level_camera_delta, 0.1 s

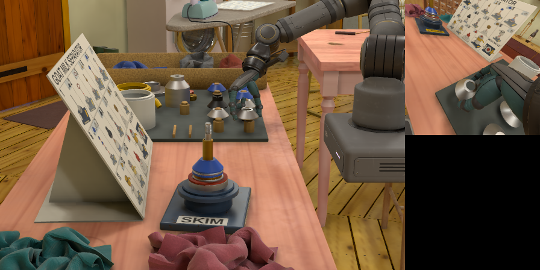R 107 467 1610, 17 92 -36, -91 0 -42, 36, tips 12 5 104, 12 71 105, 5 37 61. Base. Camera 1343, 0 31 95, 100 0 0

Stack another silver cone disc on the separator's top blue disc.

R472467451499500500498t500501500i500499500m500500500 B500500500
